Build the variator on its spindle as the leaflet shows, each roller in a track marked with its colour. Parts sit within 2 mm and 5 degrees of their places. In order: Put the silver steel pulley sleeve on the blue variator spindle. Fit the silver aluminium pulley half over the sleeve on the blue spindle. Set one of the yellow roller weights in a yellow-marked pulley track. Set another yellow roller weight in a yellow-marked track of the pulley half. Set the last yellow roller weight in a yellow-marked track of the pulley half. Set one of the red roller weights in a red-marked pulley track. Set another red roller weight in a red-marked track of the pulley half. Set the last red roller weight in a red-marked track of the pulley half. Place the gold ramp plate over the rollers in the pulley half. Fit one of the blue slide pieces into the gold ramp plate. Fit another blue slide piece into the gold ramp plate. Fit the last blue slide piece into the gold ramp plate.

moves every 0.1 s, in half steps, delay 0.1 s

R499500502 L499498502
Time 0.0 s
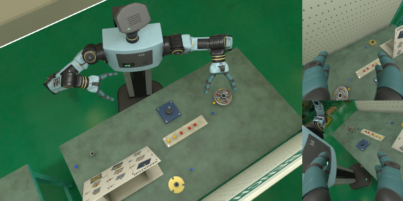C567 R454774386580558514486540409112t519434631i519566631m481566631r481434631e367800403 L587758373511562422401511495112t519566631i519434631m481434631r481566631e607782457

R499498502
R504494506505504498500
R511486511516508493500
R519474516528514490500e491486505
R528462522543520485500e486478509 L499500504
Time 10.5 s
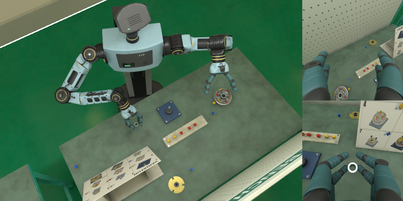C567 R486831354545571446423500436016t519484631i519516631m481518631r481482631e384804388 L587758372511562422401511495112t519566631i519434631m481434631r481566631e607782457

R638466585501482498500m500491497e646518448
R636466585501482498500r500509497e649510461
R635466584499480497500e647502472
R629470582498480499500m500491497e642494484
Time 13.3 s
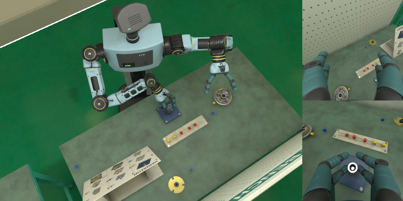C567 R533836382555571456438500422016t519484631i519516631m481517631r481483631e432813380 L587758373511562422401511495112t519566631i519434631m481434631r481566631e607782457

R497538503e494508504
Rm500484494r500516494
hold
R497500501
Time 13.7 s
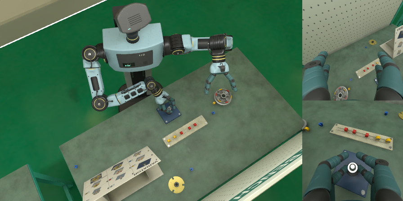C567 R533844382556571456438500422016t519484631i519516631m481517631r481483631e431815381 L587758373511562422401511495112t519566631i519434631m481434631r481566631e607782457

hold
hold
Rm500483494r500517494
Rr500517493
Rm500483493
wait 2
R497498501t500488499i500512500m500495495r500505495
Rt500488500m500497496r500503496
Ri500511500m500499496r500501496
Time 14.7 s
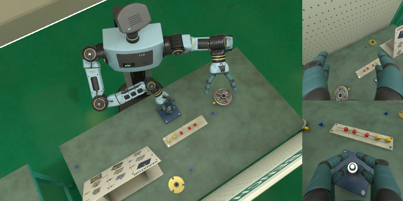C567 R533844382556571456438500422019t519482631i519517631m481517631r481483631e431815381 L587758373511562422401511495112t519566631i519434631m481434631r481566631e607782457

Rm500501498r500500498
Rm500502499r500499499
Rm500504500r500497500
Rm500505501r500496500
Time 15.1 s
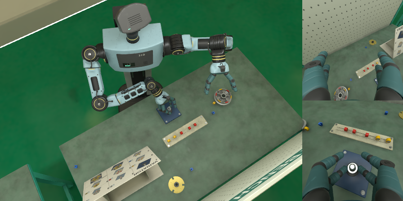C567 R533844382556571456438500422039t519472631i519528631m481519628r481481628e430815381 L587758373511562422401511495112t519566631i519434631m481434631r481566631e607782457

Rm500507503r500494502
Rm500506503r500494502
Rm500505502r500495502
hold
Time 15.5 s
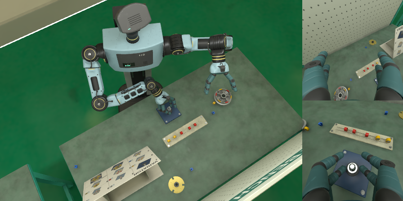C567 R533844382556571456438500422040t519472631i519528631m481525630r481476630e431815381 L587758373511562422401511495112t519566631i519434631m481434631r481566631e607782457

Rr500498501
R497494501
R497472501
R496448500
R483432493500498500500
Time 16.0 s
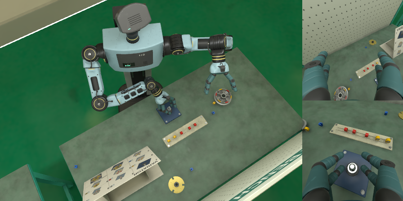C567 R533843382556571456438500422040t519472631i519528631m481528631r481472631e431815381 L587758373511562422401511495112t519566631i519434631m481434631r481566631e607782457

R466432482e474472479
R436444461498496499500e434472478
R412460445497494497500e397474483
R396476437497492497500e376476493
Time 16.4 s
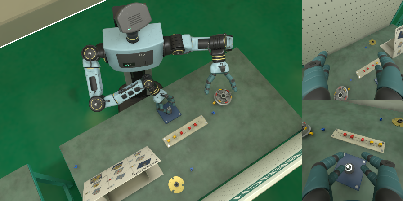C567 R529833379556571457439500421040t519472631i519528631m481528631r481472631e427811378 L587758373511562422401511495112t519566631i519434631m481434631r481566631e607782457

R393486434497492497500e367476505
R394492436497494497500e369474516
R398496438499494497500e373470527
R402496439499494497500e381466534
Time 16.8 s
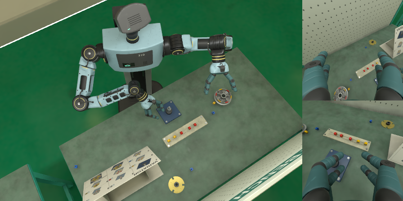C567 R512829368559569458442500418040t519472631i519528631m481528631r481472631e405807378 L587758372511562422401511495112t519566631i519434631m481434631r481566631e607782457

R402498439498494499500e385462540
R401498441496494499500
R402498439497494497500
R401498441499494497500
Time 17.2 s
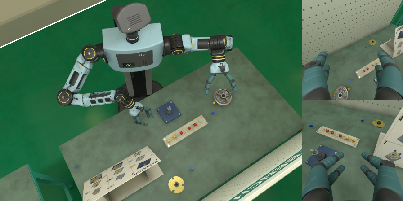C567 R496829358562568460446500416040t519472631i519528631m481528631r481472631e386801385 L587758373510562422401511495112t519566631i519434631m481434631r481566631e607782457

R402498439499494497500
R402498439499494497500
R402496439497494497500
R402496439497494497500
